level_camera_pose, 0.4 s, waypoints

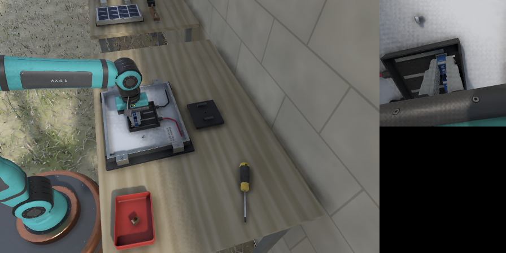R -191 709 643, 0 100 0, -96 0 -29, 12. Camera 734, 2 75 66, 100 -3 0
R452677411500600500404500471012

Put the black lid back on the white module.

R452677410500600500404500471023
